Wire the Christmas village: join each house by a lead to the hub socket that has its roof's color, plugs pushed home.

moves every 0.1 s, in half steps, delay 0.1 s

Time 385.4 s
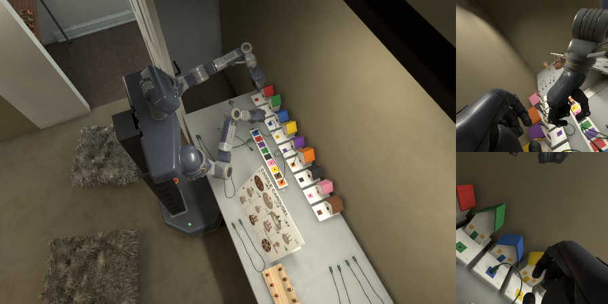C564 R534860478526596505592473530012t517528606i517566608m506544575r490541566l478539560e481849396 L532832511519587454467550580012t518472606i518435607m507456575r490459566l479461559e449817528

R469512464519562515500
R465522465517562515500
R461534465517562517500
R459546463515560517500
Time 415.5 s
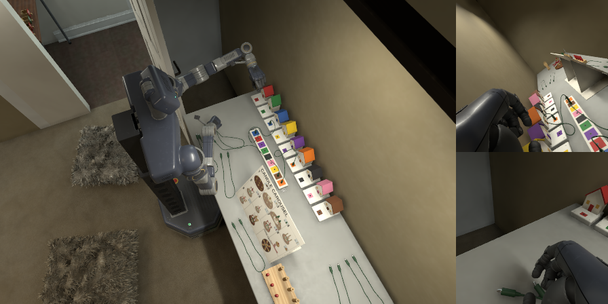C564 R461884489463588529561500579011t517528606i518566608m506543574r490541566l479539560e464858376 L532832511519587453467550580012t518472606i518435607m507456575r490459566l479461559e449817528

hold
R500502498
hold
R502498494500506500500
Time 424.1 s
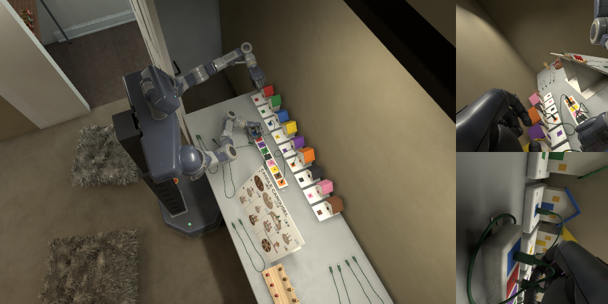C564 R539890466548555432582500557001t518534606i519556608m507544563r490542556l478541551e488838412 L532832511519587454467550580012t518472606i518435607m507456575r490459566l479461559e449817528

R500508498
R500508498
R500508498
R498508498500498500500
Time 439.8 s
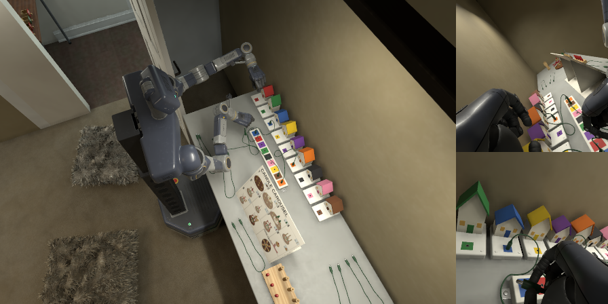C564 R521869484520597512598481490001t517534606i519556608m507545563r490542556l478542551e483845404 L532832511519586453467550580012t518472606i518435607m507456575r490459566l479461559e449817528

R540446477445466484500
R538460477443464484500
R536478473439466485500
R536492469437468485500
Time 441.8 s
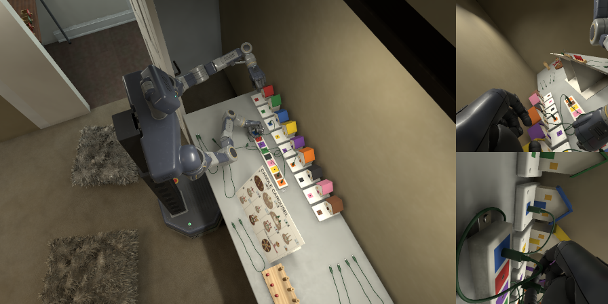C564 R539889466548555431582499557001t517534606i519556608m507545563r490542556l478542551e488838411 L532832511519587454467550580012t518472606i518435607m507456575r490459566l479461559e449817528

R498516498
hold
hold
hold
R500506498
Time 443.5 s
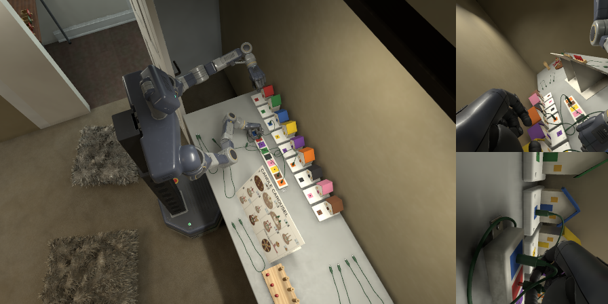C564 R538893467546566441582494558001t516535606i518556608m507545562r490542556l478542551e489841406 L532832511519587454467550580012t518472606i518435607m507456575r490459566l479461559e449817528

R494506498523500506500
R494506498516500503500
hold
R496504500502500502500
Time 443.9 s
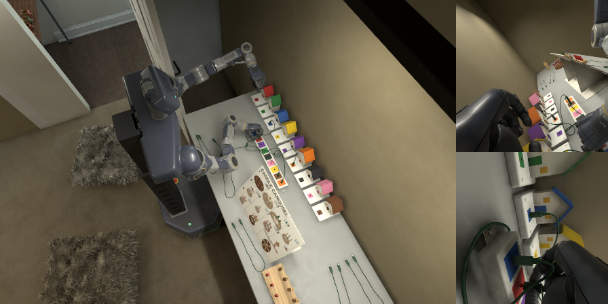C564 R538893467545574449582489557001t516535606i518557608m507545562r490542556l478542551e489843401 L532832511519587454467550580012t518472606i518435607m507456575r490459566l479461559e449817528

hold
hold
R496504498502498502500t502510495i502489494m500500501r500501501l500500501
Rt503519489i504482488m500499502
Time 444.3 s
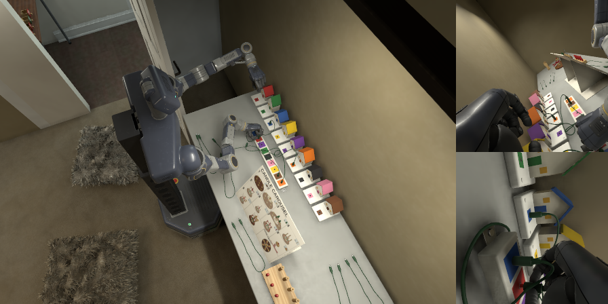C564 R538893467544574450582490557001t516535606i518557608m507545563r490542556l478542551e489843400 L532832511519587454467550580012t518472606i518435607m507456575r490459566l479461559e449817528

Rt505527481i506475479
R496506500t506528480i507474478m499500500
R496510498i507473477m500501499
R494514498502498498500r500500499
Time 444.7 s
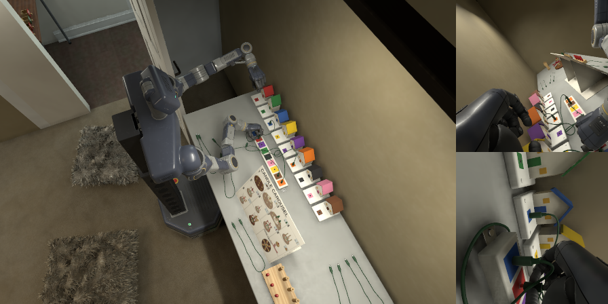C564 R538893467544574450582489557000t516536606i518557609m506545564r490543557l478542551e489843400 L532832511519587454467550580012t518472606i518435607m507456575r490459566l479461559e449817528

R494518498504498496500
R496520498504500498500
R496522498502500498500
R496526498502500498500
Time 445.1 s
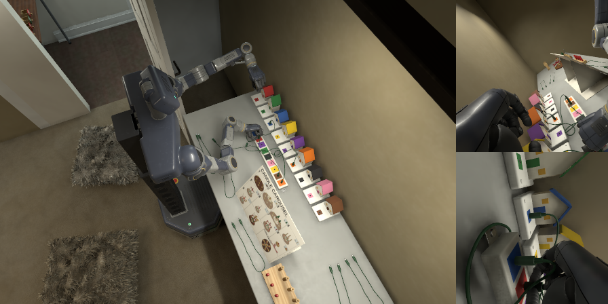C564 R537895467547574452581485557000t515536606i518558609m507545563r490543556l478542551e489844400 L532832511519587454467550580012t518472606i518435607m507456575r490459566l479461559e449817528

R496524500
R494520500502500500500
hold
hold
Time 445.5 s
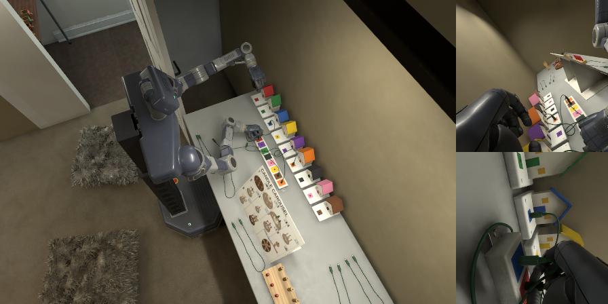C564 R538895467548574453581483556000t515536606i518558609m507545563r490543556l478542551e488844400 L532832511519587454467550580012t518472606i518435607m507456575r490459566l479461559e449817528

R496514498
R496508498t505520488i505479484m500499502r500499502l501499501
R496506500t504506497i502494494m500500506r500499503l501498505
R494504500t502493501i499507498m500498508r500498508l501498507
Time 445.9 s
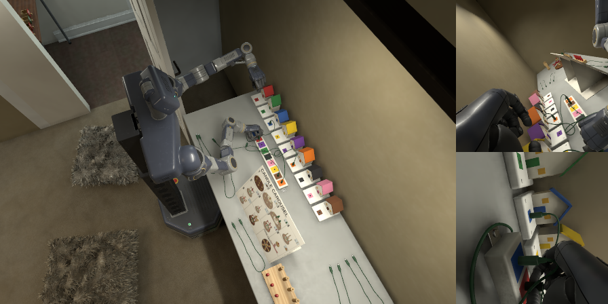C564 R538895467548574453581484556000t515536606i518557609m507545565r490542558l478541553e488844400 L532832511519587454467550580012t518472606i518435607m507456575r490459566l479461559e449817528

R492500501t503491501i499509498m499499506r500499506l500499504
R490496503t502489502i498510499m499500505
R485480511t500495500i499505500m500500503r500500504l500500502
R476464522i500501500m500500503r500500504
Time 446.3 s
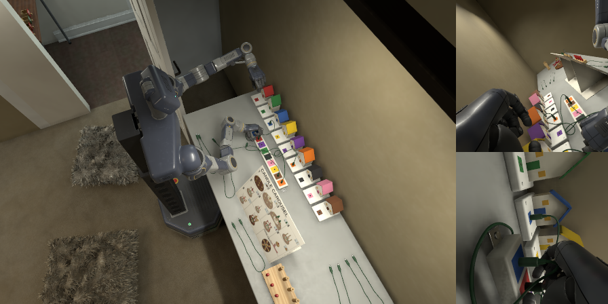C564 R535893469548574453581484557014t518526607i517568607m506544572r490541564l478539557e488844401 L532832511519587454467550580012t518472606i518435607m507456575r490459566l479461559e449817528

R464452533t500501499m500500503r500500503
R457446539t500501500r500500501l501500501
R459450537i500499500
R464460533i500499500
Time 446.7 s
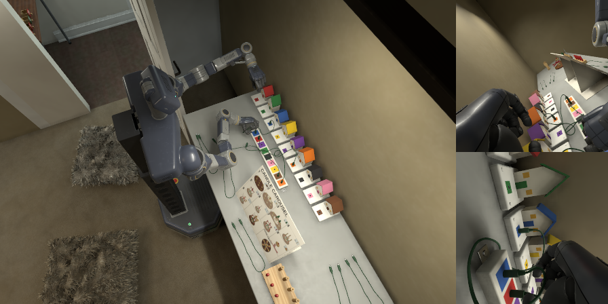C564 R528882477548574453581484557013t517528606i517567608m506544575r490540567l479539560e487841408 L532832511519587454467550580012t518472606i518435607m507456575r490459566l479461559e449817528

R474472522r500500499
R483484511m500500499
hold
hold
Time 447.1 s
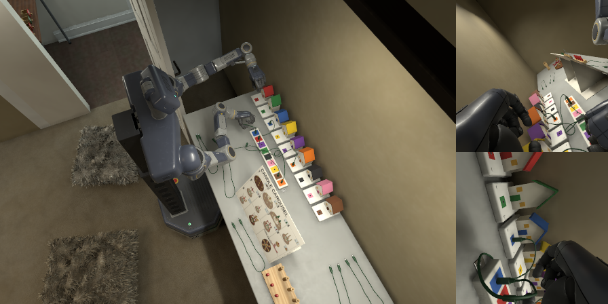C564 R524878481548574453581484557012t517528607i517566608m506544574r490540566l479539560e486839412 L532832511519587454467550580012t518472606i518435607m507456575r490459566l479461559e449817528

hold
hold
L494474494503500492500
L489450489505502482500
R498500498 L481448481511504463500
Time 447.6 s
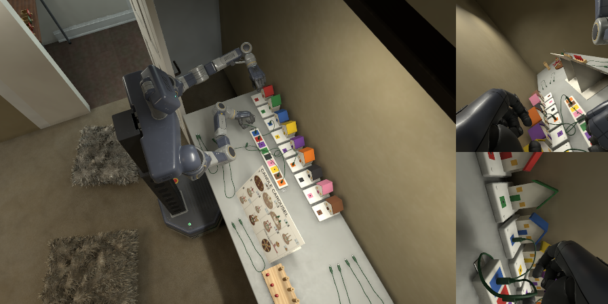C564 R524878481548574453581484557012t517528607i517566608m506544574r490540566l479539560e486839411 L532828511523586455469550581012t518472606i518435607m507456575r490459566l479461559e447818529

L470462474518504446500
L462480471525504440500e437556491
L458496473532500441500e435558483
L454510477541494453500e432558475
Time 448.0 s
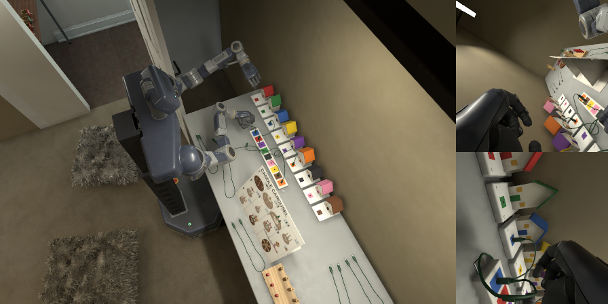C564 R524878481548574453581484557012t517528607i517566608m506544574r490540566l479539560e486839412 L526821506554577467491545589012t518472606i518435607m507456575r490459566l479461559e434830526

L450518482548484466500e431552469
L451524488547474484500e438540473
L457526493544470499500e450526482
L468520496535474505500
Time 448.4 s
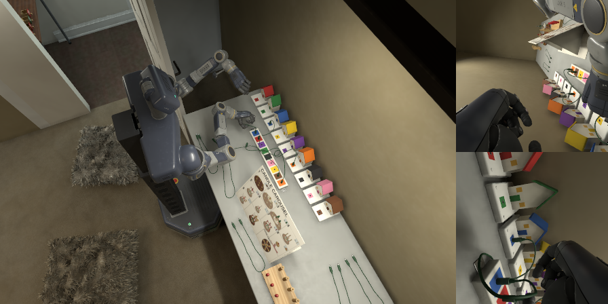C564 R524878481548574453581484557012t517528607i517566608m506544574r490540566l479539560e486839412 L517825505572570502483515598012t518472606i518435607m507456575r490459566l479461559e419840520

L480514500523480506500
L492510501510490505500
L498504498
hold
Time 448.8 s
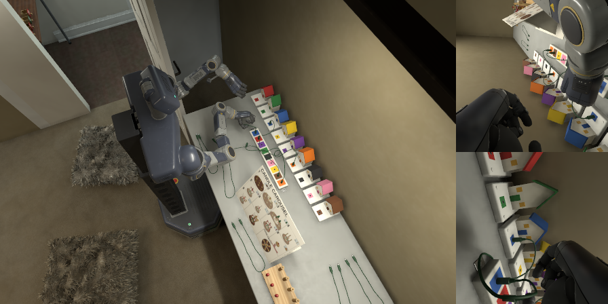C564 R524878481548574453581484557012t517528607i517566608m506544574r490540566l479539560e486839412 L513827507568570520471500596012t518472606i518435607m507456575r490459566l479461559e417841519

hold
R485490487514504505500i500499500 L506502502498484506500
R470478474529508510500e509520461 L516504505495468512500
R461474459541516517500 L525506508491456517500
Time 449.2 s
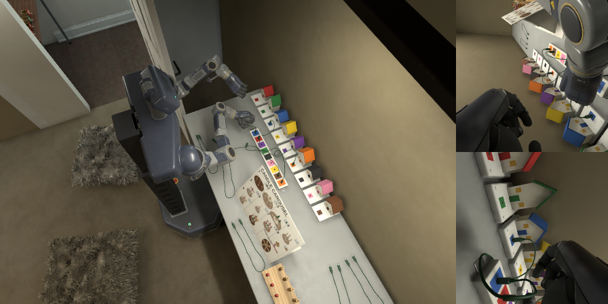C564 R521877480545579457582482554012t517528607i517566608m506544574r490540566l479539560e487841407 L514828508564573525464500593012t518472606i518435607m507456575r490459566l479461559e419840520

R454480447548522522500 L531510512489446517500
R452492444550526528500 L533512516487440517500
R453506441551526532500 L533514517485440517500
R458520443547524535500 L535516517483440515500
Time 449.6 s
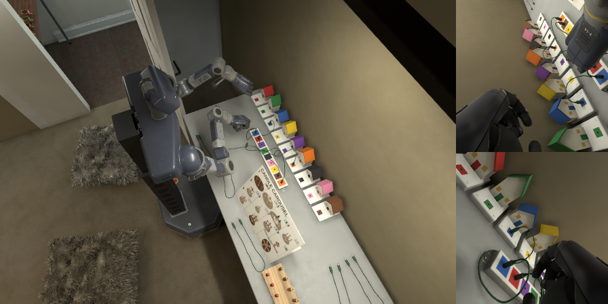C564 R511874470524596484593482532012t517528607i517566608m506544574r490540566l479539560e480851391 L520830511540583539430500571012t518472606i518435607m507456575r490459566l479461559e428836522

R462530445543522535500 L536520519481438511500
R473528456532516530500 L532522520481440510500
R482522471522508520500 L529522518481444508500e542484499
R489514487 L523518514484456505500
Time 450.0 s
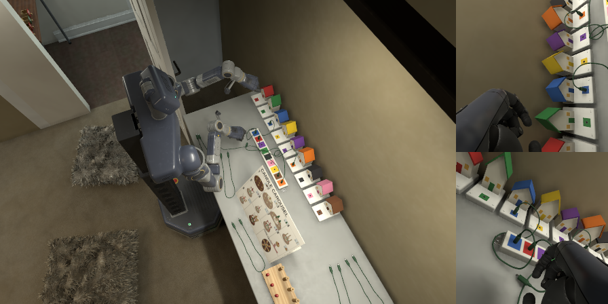C564 R503879461501599511599498516012t517528607i517566608m506544574r490540566l479539560e466858376 L527835516513591538406500533012t518472606i518435607m507456575r490459566l479461559e438834521

R496506494502500502500 L515514511490470501500
L506508506494484500500
L500504500498496500500
L498500496
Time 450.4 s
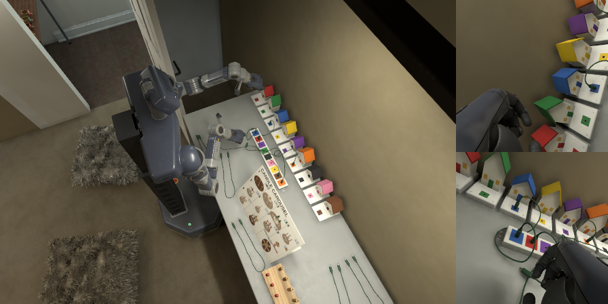C564 R502880460498599514599499515012t517528607i517566608m506544574r490540566l479539560e465858375 L530837518504594533401499514012t518472606i518435607m507456575r490459566l479461559e441833520

hold
hold
hold
B499503496
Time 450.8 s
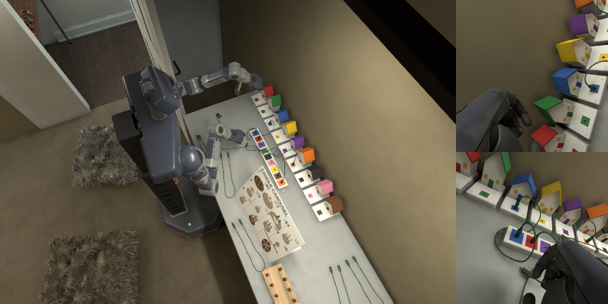C564 R502880460498599514599499515012t517528607i517566608m506544574r490540566l479539560e465858375 L530837518505594533401500515012t518472606i518435607m507456575r490459566l479461559e440833520

B497510483
B494520465
B491530450
B489536441
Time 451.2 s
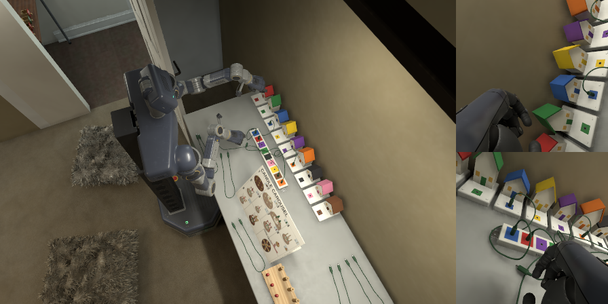C564 R501880457500599514600500506012t517528607i517566608m506544574r490540566l479539560e456858377 L535837512508594533403499524012t518472606i518435607m507456575r490459566l479461559e445833524

B489538438
R498502502 B490535441
B492529451
B495520466
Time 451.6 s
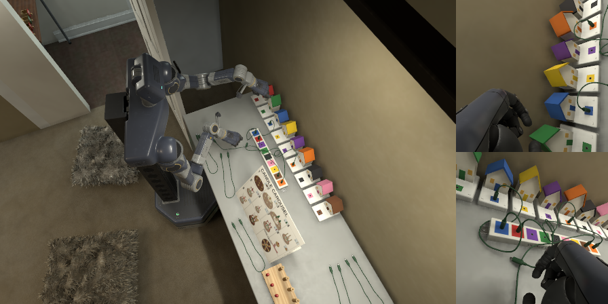C564 R497880456502599513599499488012t517528607i517566608m506544574r490540566l479539560e439858384 L540837504514594531409500541012t518472606i518435607m507456575r490459566l479461559e455833530

B498509484
hold
hold
hold
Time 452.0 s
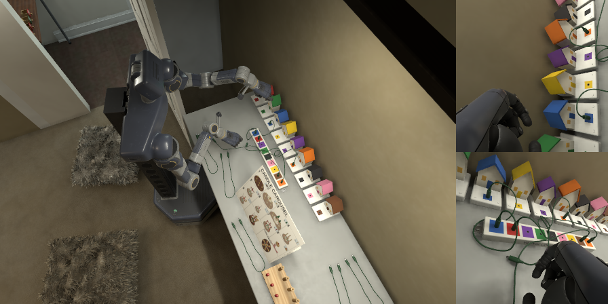C564 R498880455503599514599499485012t517528607i517566608m506544574r490540566l479539560e437858385 L542837501514594531410500543012t518472606i518435607m507456575r490459566l479461559e457833530

hold
hold
hold
hold
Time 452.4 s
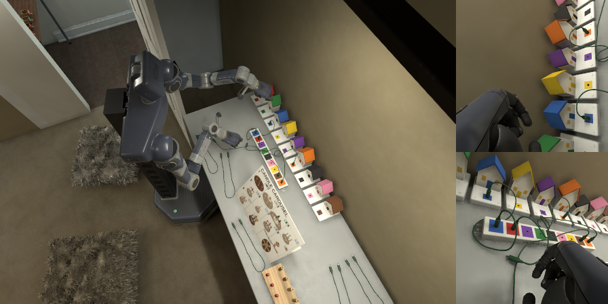C564 R497880455503599514599499486012t517528607i517566608m506544574r490540566l479539560e437858385 L541837502514594530410500543012t518472606i518435607m507456575r490459566l479461559e457833531

hold
R527498492502500500500
R557494490
R580484498502502502500
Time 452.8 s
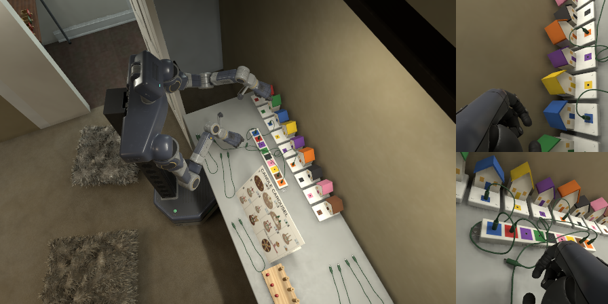C564 R504879454503599514599500485012t517528607i517566608m506544574r490540566l479539560e440857385 L541837502514594531410500543012t518472606i518435607m507456575r490459566l479461559e457833531

R587480507500502502500
R563500511
R531524508
R508522503500500498500
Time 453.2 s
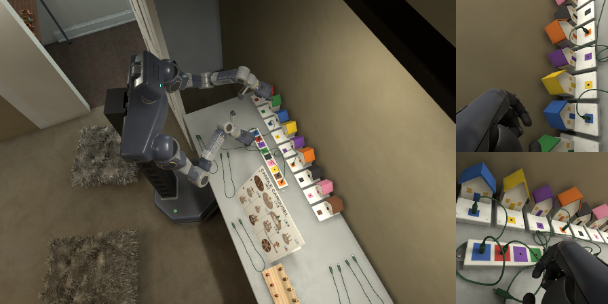C564 R518879456501599514599501485012t517528607i517566608m506544574r490540566l479539560e451854388 L542838502514594531410500543012t518472606i518435607m507456575r490459566l479461559e457833531

hold
hold
hold
R498520506494504500500
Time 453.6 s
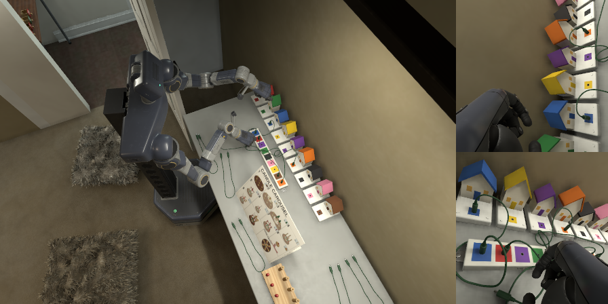C564 R518880456502599514599500485012t517528607i517566608m506544574r490540566l479539560e451854388 L541837502514594531410500543012t518472606i518435607m507456575r490459566l479461559e457833531

R499542514484508503500
R499554518472512506500
R499558516466516507500
R499558510472514504500
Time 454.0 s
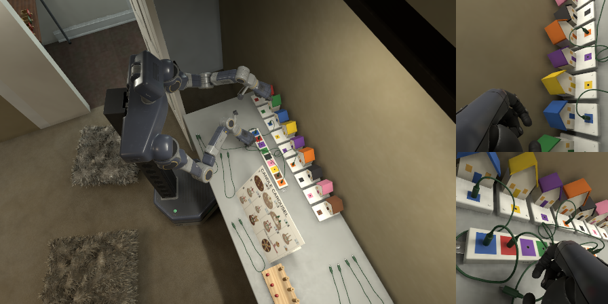C564 R518891459498600495597501476012t517528607i517566608m506544574r490540566l479539560e459850397 L541837502514594531410500543012t518472606i518435607m507456575r490459566l479461559e457833531

R496558502482510503500
R496548496490504503500
R498532496
R500516496
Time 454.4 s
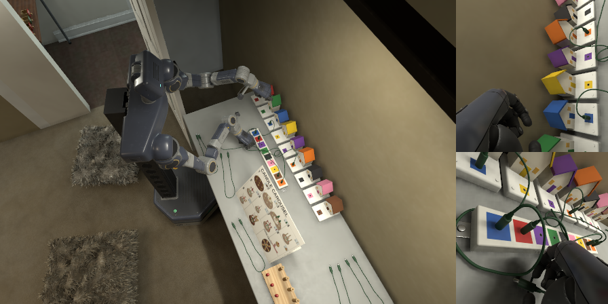C564 R517901459496599486596500472012t517528607i517566608m506544574r490540566l479539560e460848401 L541837502514594531410500543012t518472606i518435607m507456575r490459566l479461559e457833531

R498508498
hold
hold
hold
Rt500505500i500495500
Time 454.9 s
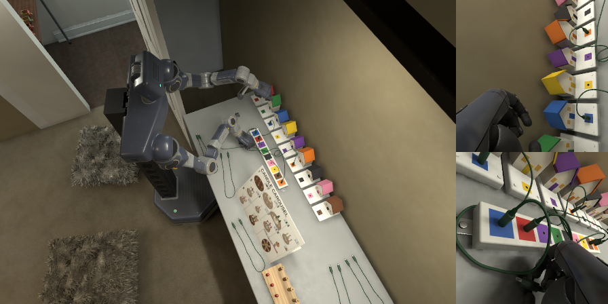C564 R517902459496599486596500472012t517528607i517566608m506544574r490540566l479539560e460848401 L541837502514594530410500543012t518472606i518435607m507456575r490459566l479461559e457833531

hold
hold
Ri501495500
Rt500501500i501495500
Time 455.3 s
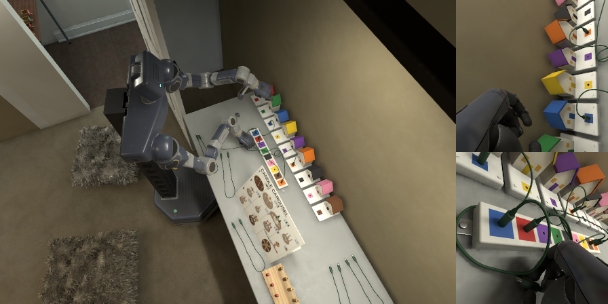C564 R517902459496599487596500472005t517533607i518561608m506544574r490540566l479539560e460848401 L541837502514594530410500543012t518472606i518435607m507456575r490459566l479461559e457833531

Rt500502500i501495500
Rt500503500i500495500
Rt500499499i500499499
Rt500502498i500496498m500500499r500500499l500500499
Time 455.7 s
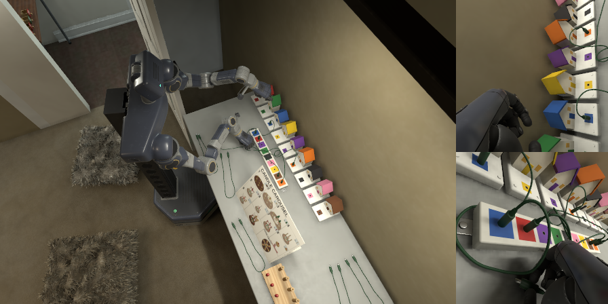C564 R517902459496599487596500472002t517534607i518557609m506544574r490540566l479539560e460848401 L541837502514594530410500543012t518472606i518435607m507456575r490459566l479461559e457833531

Rt501506496i501494496m500500497r500500497l500500497
Rt501508496i501492496
Rt501507497m500500497r500500497
Rm500500497r500500497l501501498
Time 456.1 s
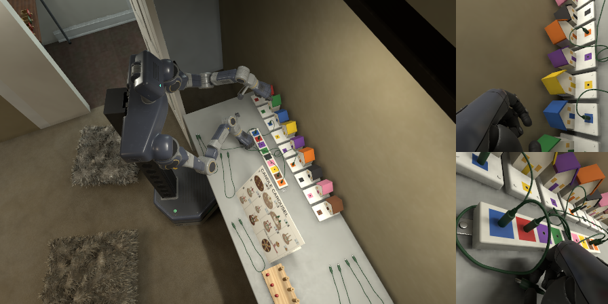C564 R517902459496599487596500472001t518534606i519556608m506544571r490540563l479539557e460848401 L541837502514594530410500543012t518472606i518435607m507456575r490459566l479461559e457833531

Rt501507497m500500497l501501498
Rm500500497r500500497l501501498
Rm500500497r500500497l500500498 L494502496500504496500
L485508489501512488500
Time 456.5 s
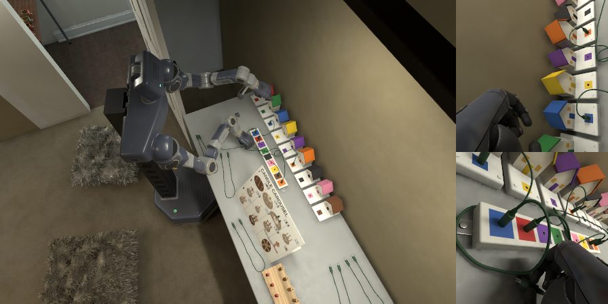C564 R517902459496599487596500472001t518534606i519556608m506544567r490540560l479540554e460848401 L541837502516594530410501544012t518472606i518435607m507456575r490459566l479461559e456834531

Rm500500497r500501497l500500498 L473516482502522480500
R498500498 L460524479504534476500
L452532482508540473500
Rm500501498r500501499l500501499 L447540488512540477500
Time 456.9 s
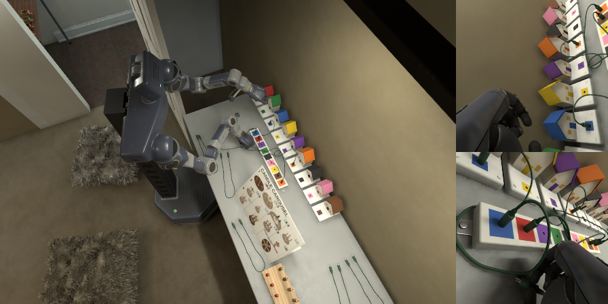C564 R517901459496599487596500472001t518534606i519556608m506544564r490541557l479540552e460848401 L534842498538588527424513564012t518472606i518435607m507456575r490459566l479461559e439845528

L446546496519536485500
L446550504525528492500
Rr499501499l500501499 L451548510530520496500
L461538511526512498500
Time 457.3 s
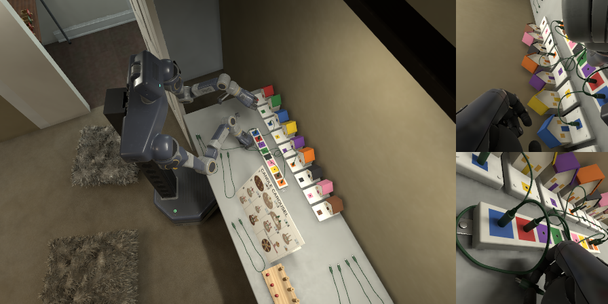C564 R517901459496599487596500472001t518534606i519556608m506545563r490542557l478542551e460848401 L524852499552579532441507580012t518472606i518435607m507456575r490459566l479461559e421854517

R500492498 L473526508518506501500e474508480
R500464498500500498500 L486514503
R496436494498494496500
R489418481492476495500e504504470
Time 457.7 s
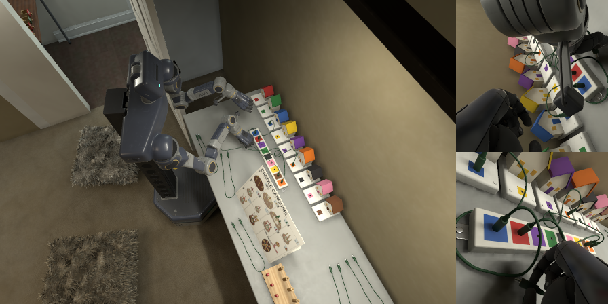C564 R517894458497599486596499474001t518534606i519556608m506545563r490542556l478542551e460848400 L521855501553577536443500582012t518472606i518435607m507456575r490459566l479461559e417855513

R485414465483460491500
R487424455479452490500
R491440455477446490500
R501454458475442490500
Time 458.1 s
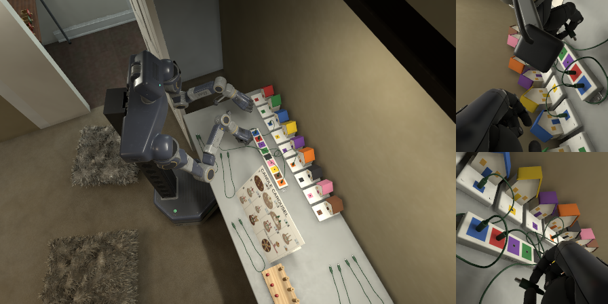C564 R515877450512596474599491509001t518534606i519556608m506545563r490542556l478542551e457852389 L521855501553577536443500582012t518472606i518435607m507456575r490459566l479461559e417855513

R513464463473442490500
R526468468471444490500e491504461
R538468475469446490500e509496465
R553466482467450488500
